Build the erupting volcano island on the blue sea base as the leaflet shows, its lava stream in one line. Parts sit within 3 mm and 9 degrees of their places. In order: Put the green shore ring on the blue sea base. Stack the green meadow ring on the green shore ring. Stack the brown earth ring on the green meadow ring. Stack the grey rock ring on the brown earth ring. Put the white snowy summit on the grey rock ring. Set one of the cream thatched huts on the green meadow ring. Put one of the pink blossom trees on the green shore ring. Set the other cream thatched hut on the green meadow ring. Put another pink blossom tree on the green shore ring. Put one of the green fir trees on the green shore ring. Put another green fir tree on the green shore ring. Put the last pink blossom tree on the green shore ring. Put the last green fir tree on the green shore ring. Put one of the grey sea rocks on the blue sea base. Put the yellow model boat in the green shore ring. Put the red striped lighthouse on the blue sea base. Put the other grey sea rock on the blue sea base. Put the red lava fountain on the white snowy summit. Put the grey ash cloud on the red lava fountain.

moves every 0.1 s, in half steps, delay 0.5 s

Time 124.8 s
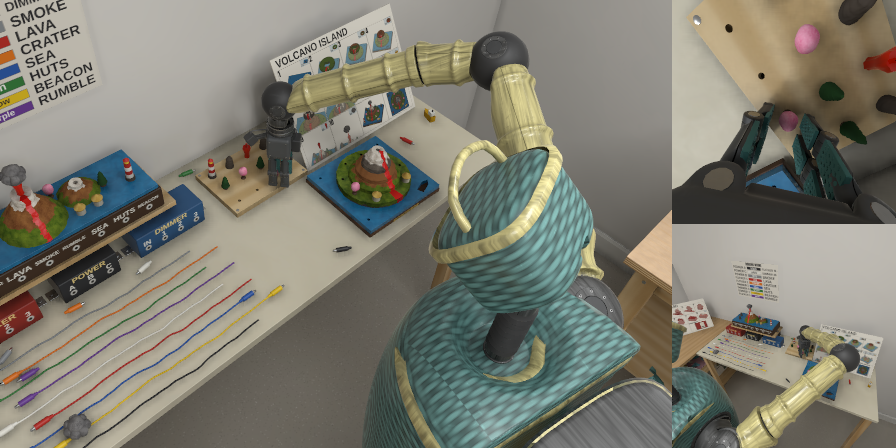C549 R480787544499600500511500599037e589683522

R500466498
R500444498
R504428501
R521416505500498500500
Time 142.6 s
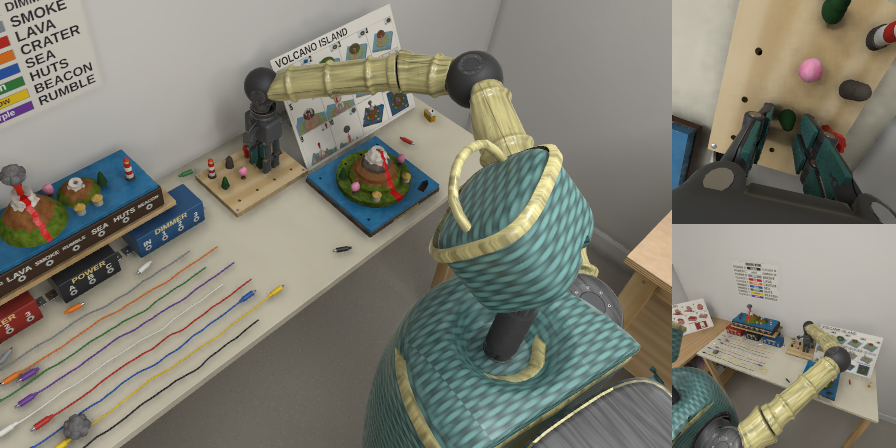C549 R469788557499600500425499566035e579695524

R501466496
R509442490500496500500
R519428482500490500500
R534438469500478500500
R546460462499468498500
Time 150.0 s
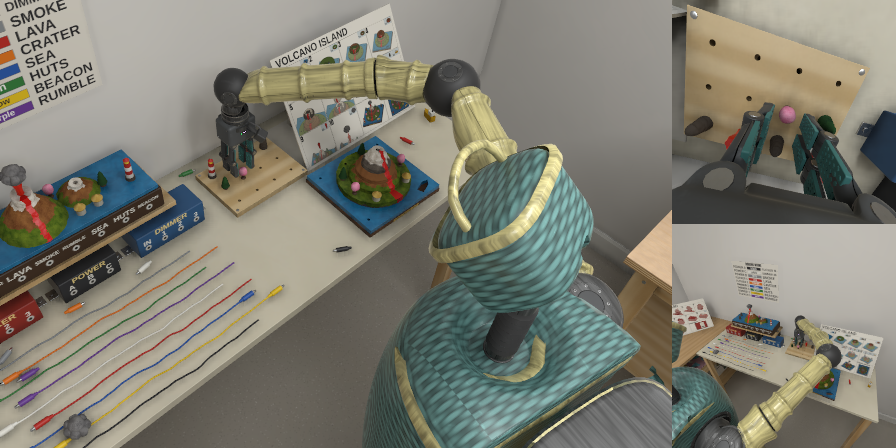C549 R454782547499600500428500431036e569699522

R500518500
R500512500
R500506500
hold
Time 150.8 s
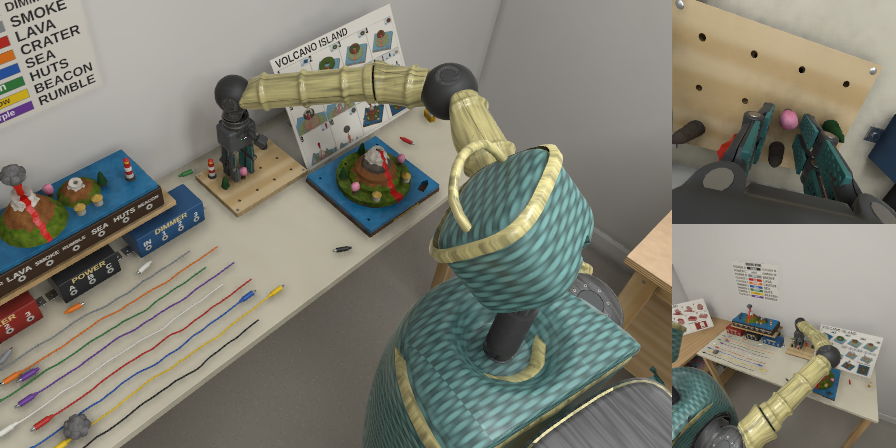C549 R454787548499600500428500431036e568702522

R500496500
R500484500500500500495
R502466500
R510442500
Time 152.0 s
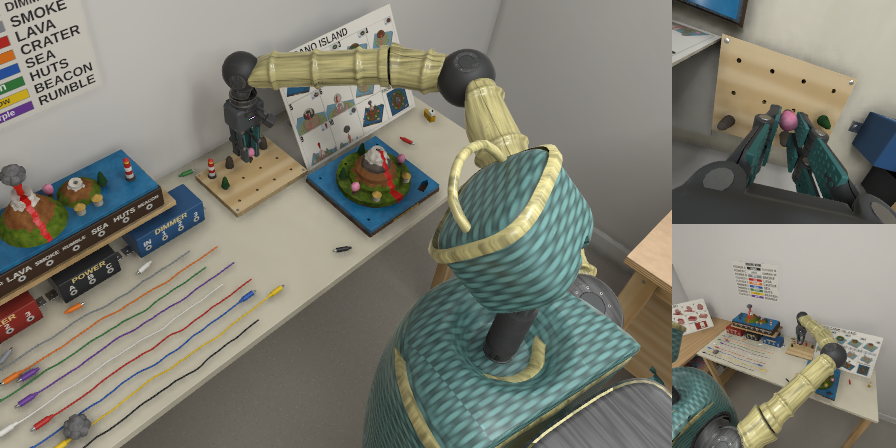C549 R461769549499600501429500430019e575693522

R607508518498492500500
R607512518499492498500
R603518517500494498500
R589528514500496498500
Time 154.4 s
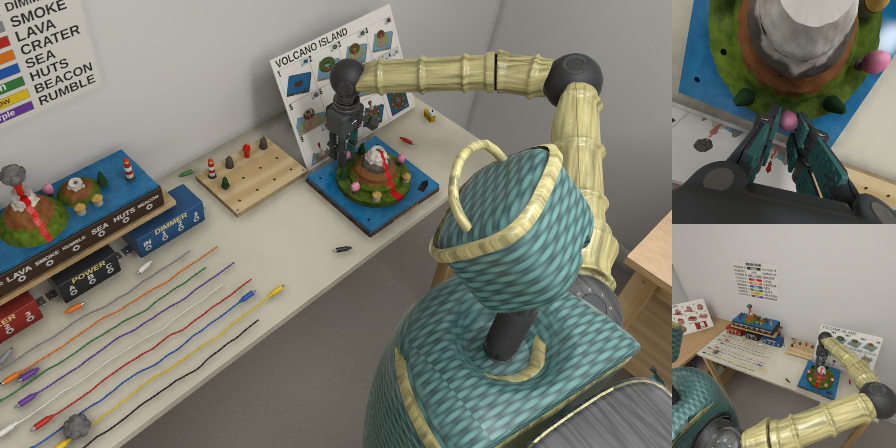C549 R518779557500600500435500424019e631695525

R500504498500500500512
hold
hold
hold
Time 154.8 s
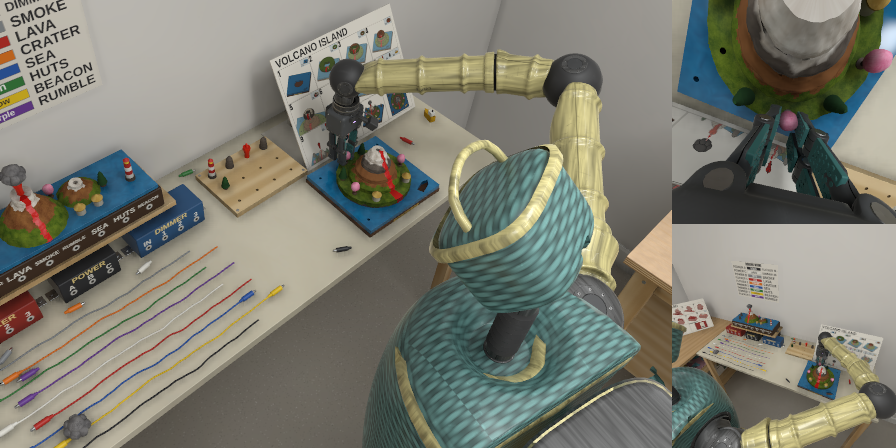C549 R518780558500600500435500424019e631695526

R498496500
R498478500
R500458500
R500446500
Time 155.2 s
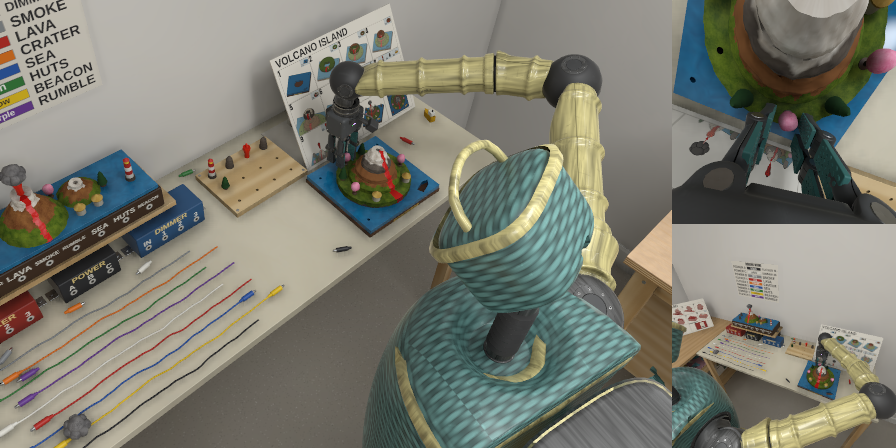C549 R518781557500600500435500424032e631696526

R495446497
R475460492
R452478486500502500500
R425490479e435498506
R406498473500504500500
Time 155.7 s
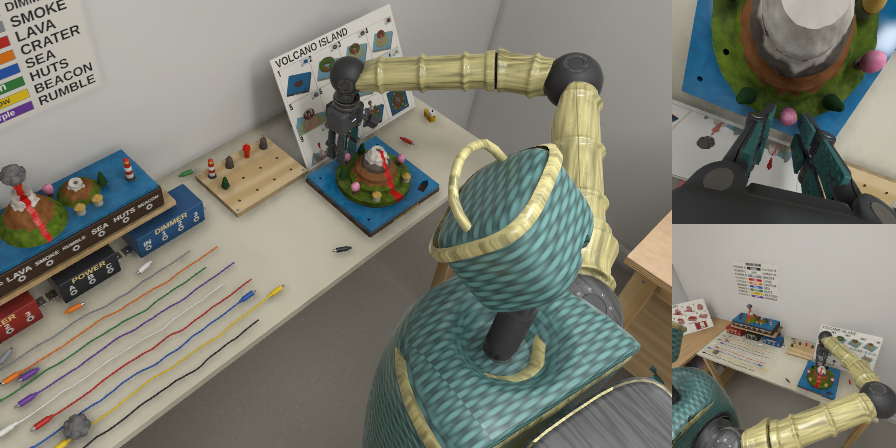C549 R518777558500600500436500424032e631694525

R399506469
R398508471502504500504
R398508471502506500500
R399508469
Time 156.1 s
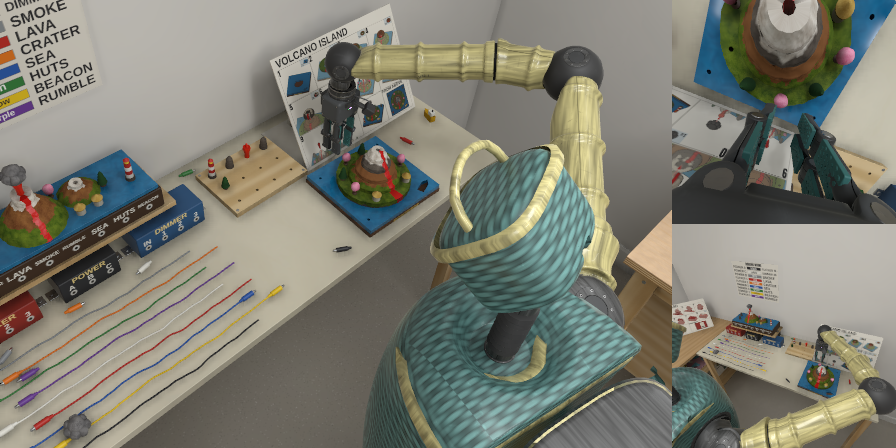C549 R513768556499600500435500424032e627690525

R399510469500504502500
R398508471500506502500
R398510471502506500500
R398514471502504500500
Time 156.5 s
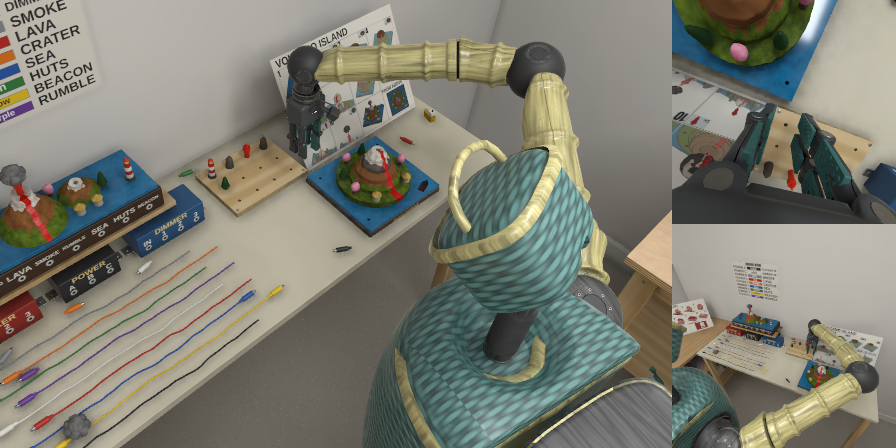C549 R492769551500600500433500426032e607690526

R404516472501504502500
R414520474
R440528483
R466534489
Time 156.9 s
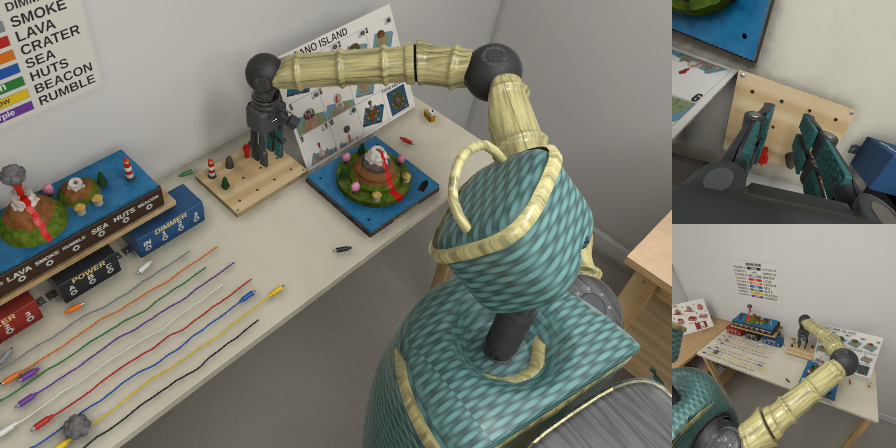C549 R466771544500600500430500429036e580692523

R488538497
R498536500500502500500
R500522500
hold
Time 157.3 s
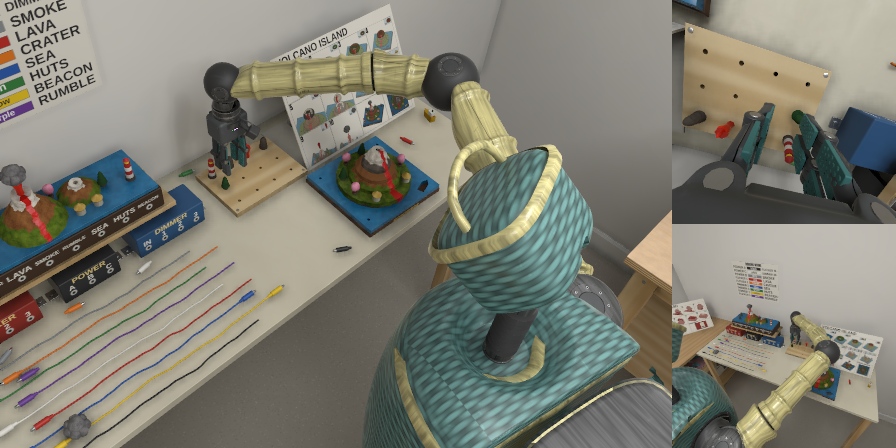C549 R448774539500600500428500430036e565695519

hold
R502498500
hold
hold
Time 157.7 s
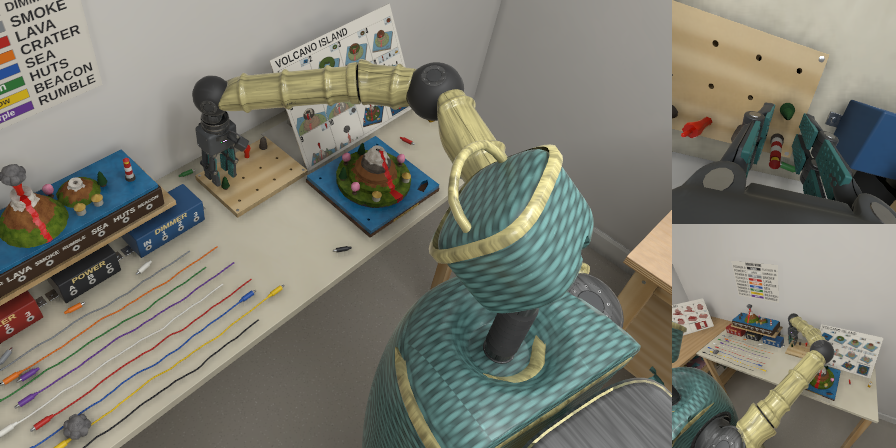C549 R444782538500600500428500431036e559700518

R500510498
R500520500
R500522500501498502500
R500518500
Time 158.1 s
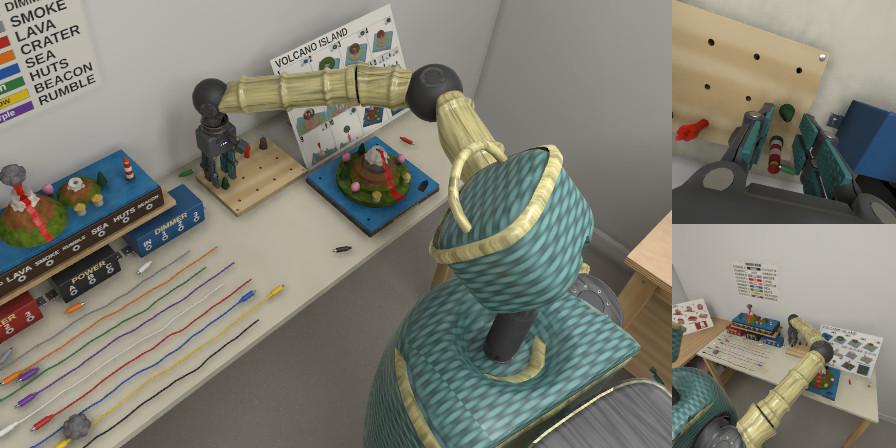C549 R444783538500600500428500431036e559700518

R500510498500500500500
hold
R500502500
R500500500500500500479
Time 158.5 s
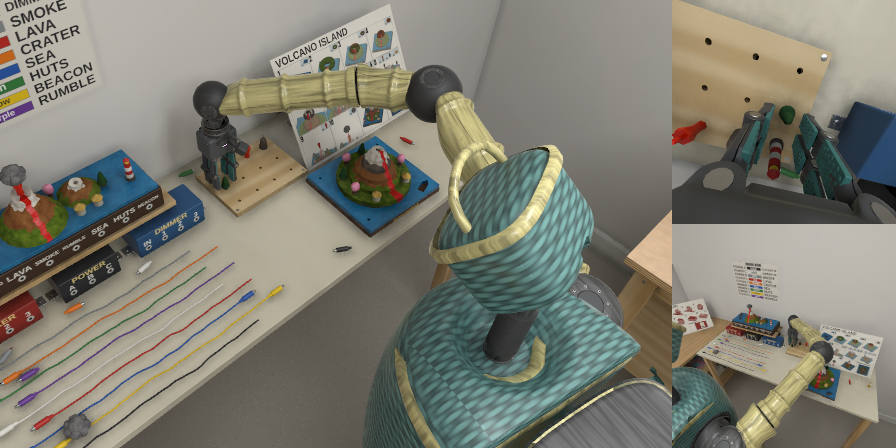C549 R444785538500600500428500431036e559702518

hold
hold
hold
R500498500
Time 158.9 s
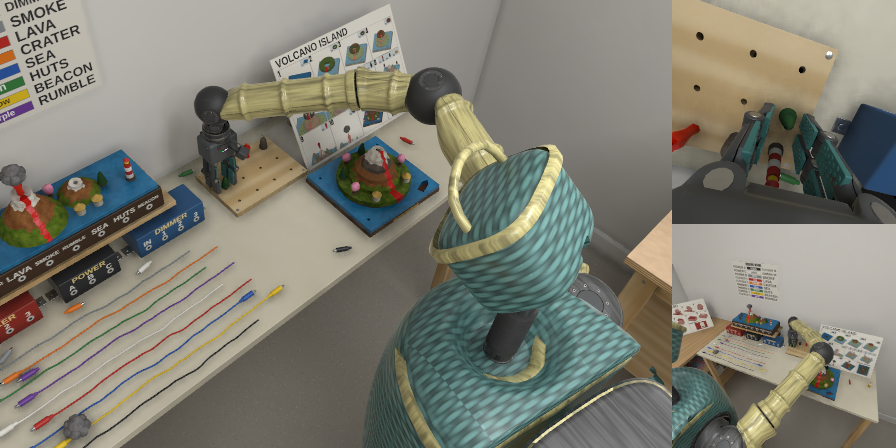C549 R443788538499600500428500431036e559703519

R500484500
R502470500
R514458503
R529454507500502500500
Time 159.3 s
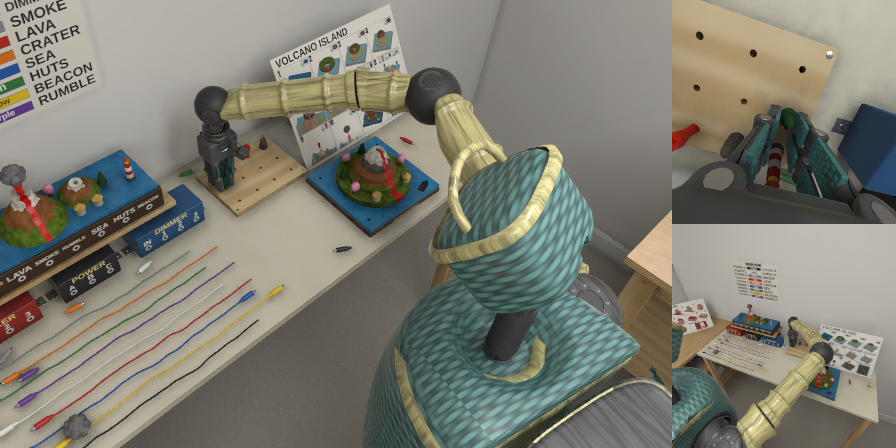C549 R443788538499600500428500431019e559703519

R555456518500510500500
R578462526500518500500
R593470531498526500500
R597476532498530500500
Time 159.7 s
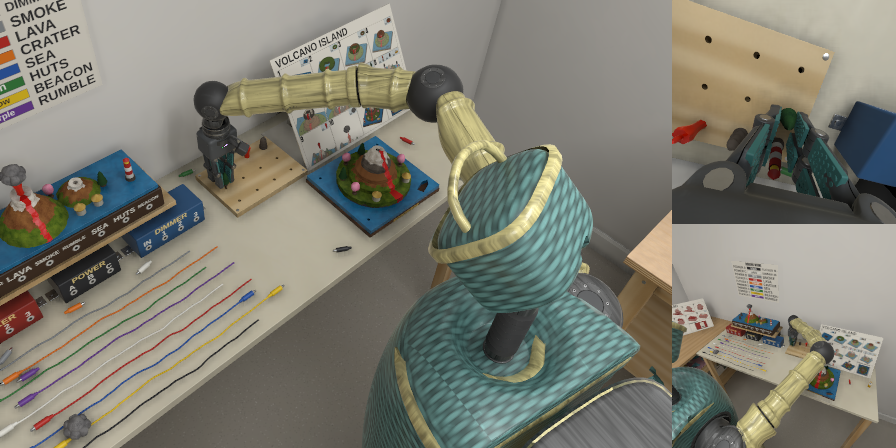C549 R444784538499600501428500431019e560701519

R596482530499532498500
R596482530499534498500
R598482530499534498500
R597482532500534500500
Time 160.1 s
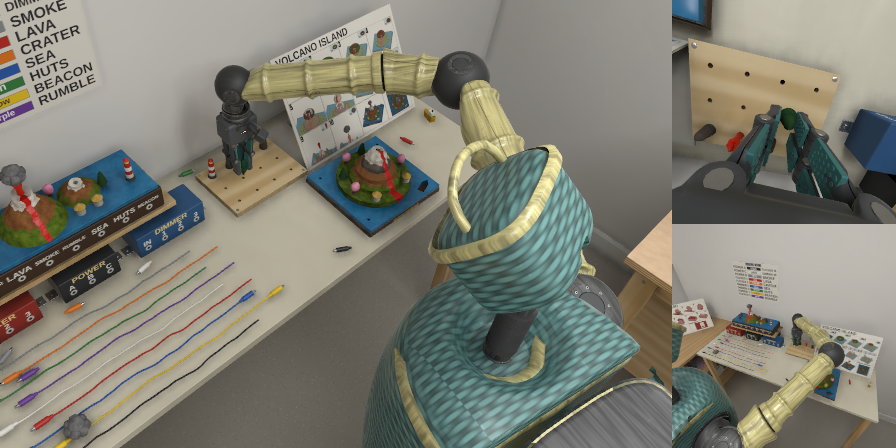C549 R458775542498600501422500438019e572694522

R595484532500532500500
R596482530499532498500
R596482530499534498500
R596482530500534500500
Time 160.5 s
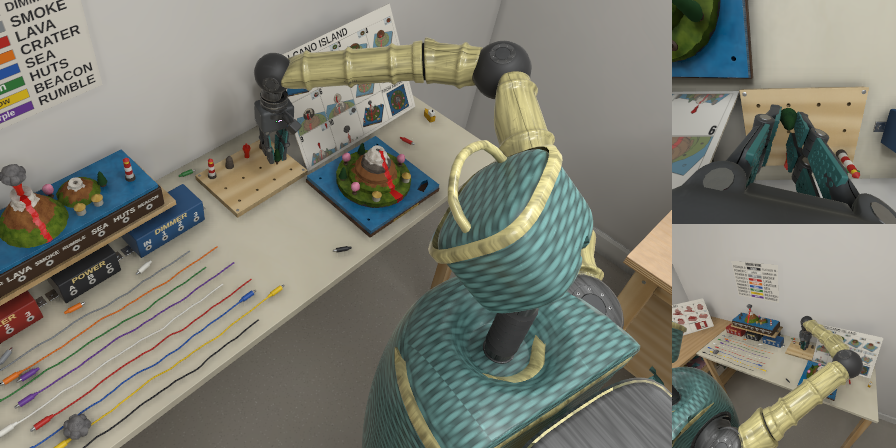C549 R479770548499600501409499459019e592689525

R598482530500532500500
R598484530499532498500
R596486530499534498500
R595490532500532498500
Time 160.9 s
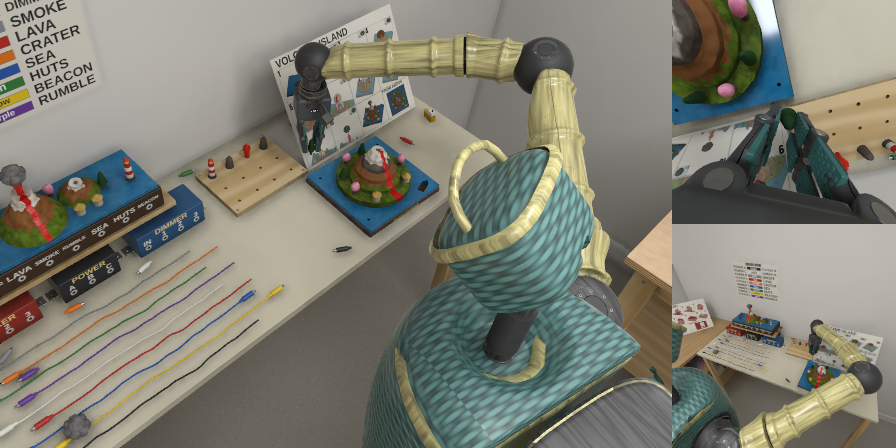C549 R503766555499600501401499486019e617685525

R596500530500530500500
R590516528498526500500
R569542521499516498500
R542560514500508498500
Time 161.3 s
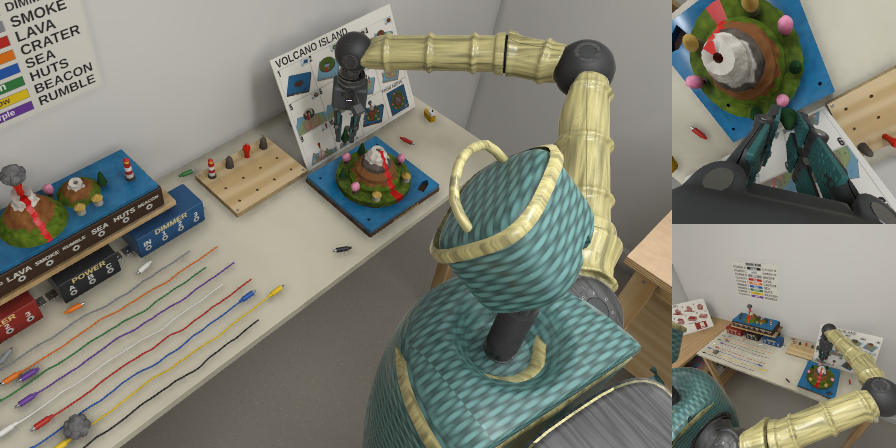C549 R522763561499600501400499508019e632684523

R519556507
R506538500
R500518498
R499506498
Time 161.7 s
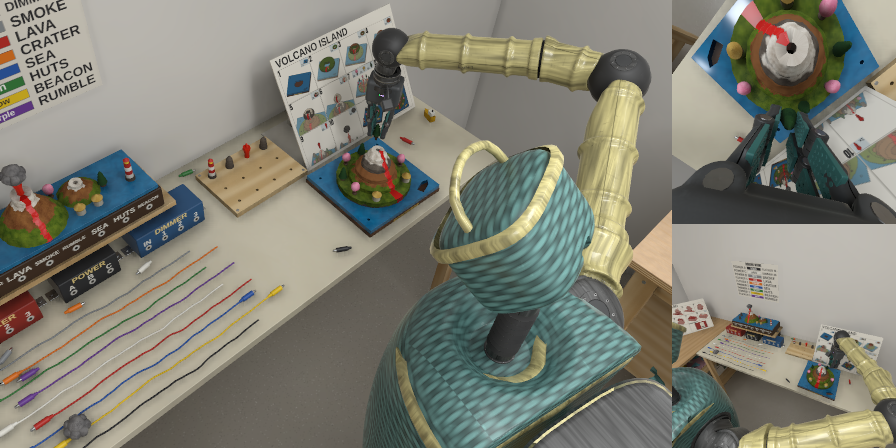C549 R543765567499600500404499529019e649686519

hold
hold
hold
hold
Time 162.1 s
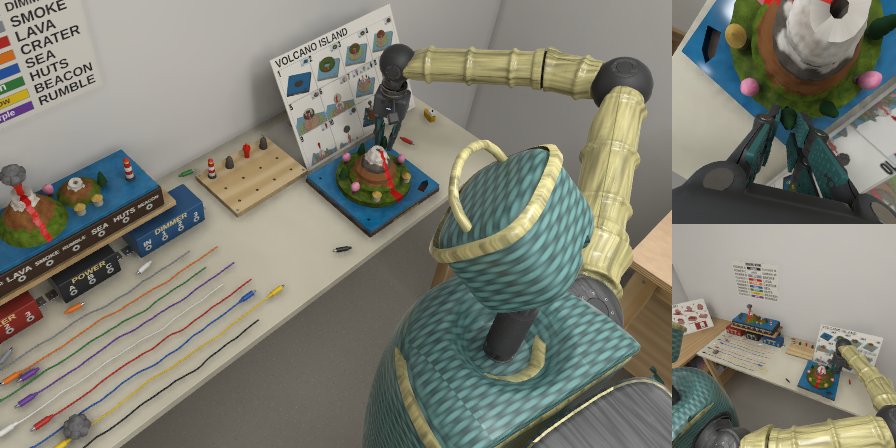C549 R547776568499600500405499531019e653691519

hold
hold
R498498500
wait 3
R500504498
R500510500
R500512500
R500510500500500502500
R500508498
R500508498
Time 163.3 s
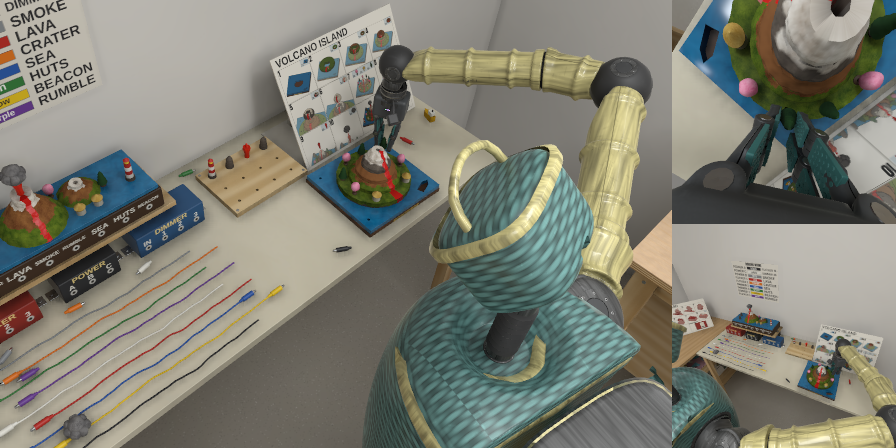C549 R546776568499600501405499531019e653691519

hold
R498502500
hold
hold
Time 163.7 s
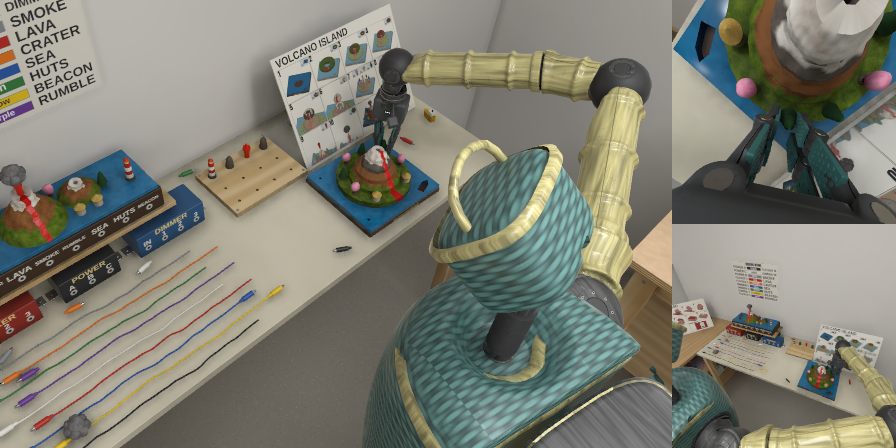C549 R547779569499600500405499531019e653692519

R499504498
R500508498
R500508500
R498504500500500500513
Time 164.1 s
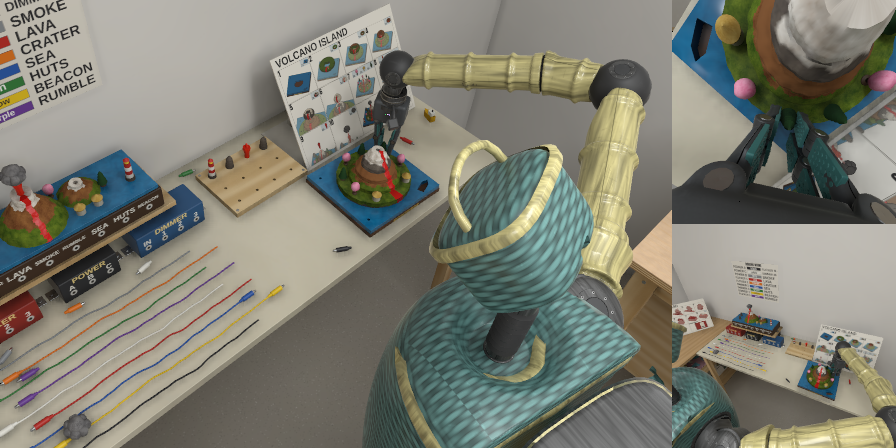C549 R547780568499600500405499531019e653692519

hold
hold
hold
hold
hold
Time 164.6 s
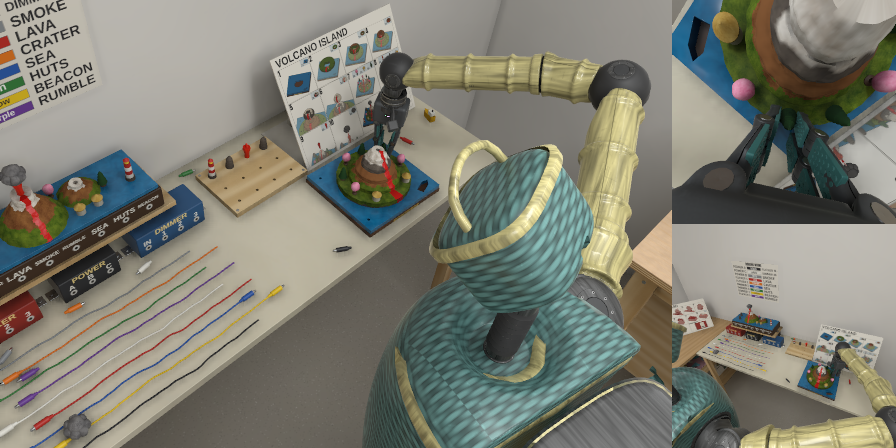C549 R547781569499600500405499531019e652693519

R500496498
R499478498
R495454497
R483428494
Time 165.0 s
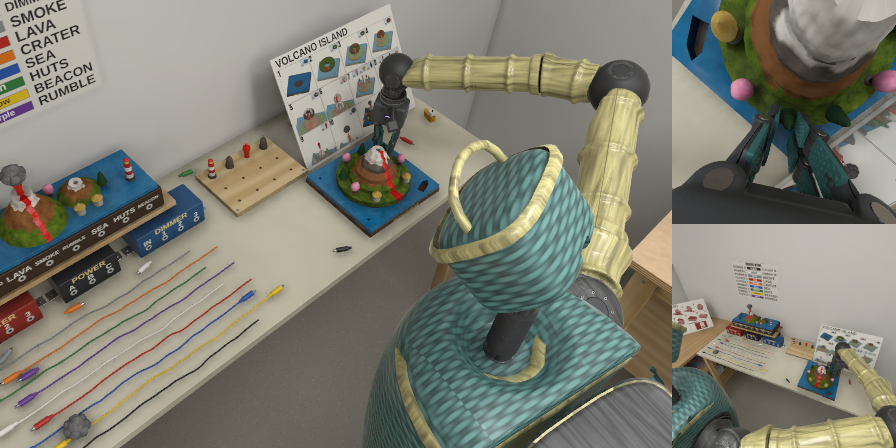C549 R546781568499600500405499531032e652693519

R468412488502502499500
R445418480502508499500
R424436473502512499500
R409462467502516499500
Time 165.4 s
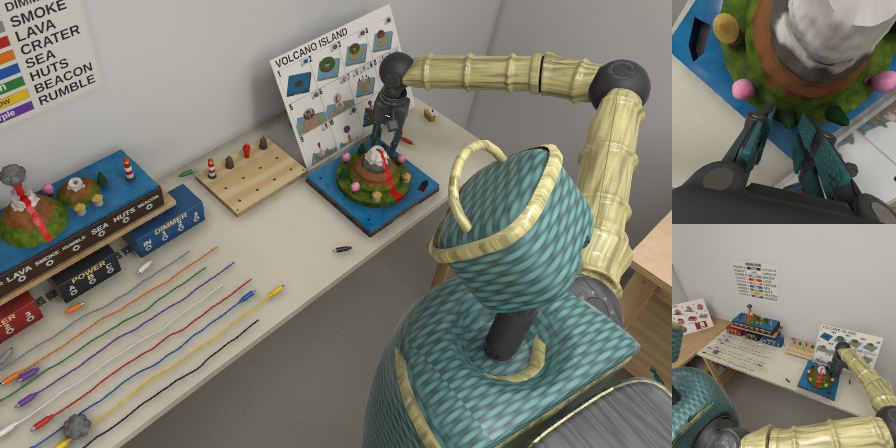C549 R546780568499600500405499531032e653692519

R402480463502518499500e417478512
R400494463502518499500
R398502462502518499504
R398504462502518499500
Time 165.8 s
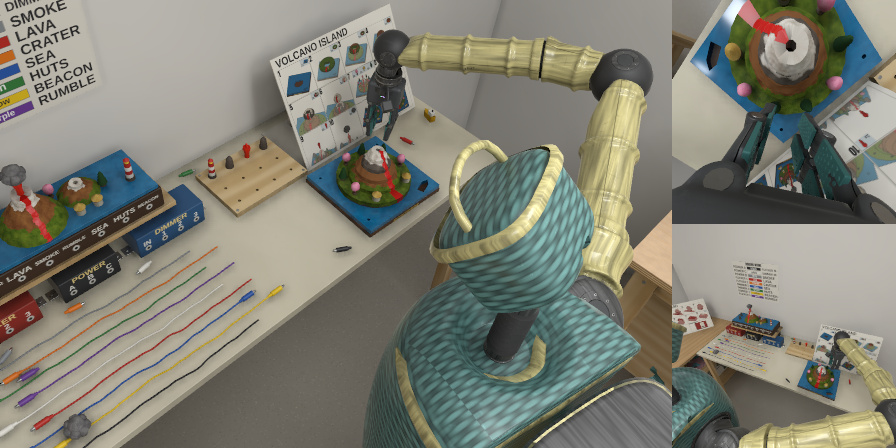C549 R537761565499600502406498535032e645682519

R397504466502516499500
R394504478504516499500
R395504492504518499500
R398504514502518500500
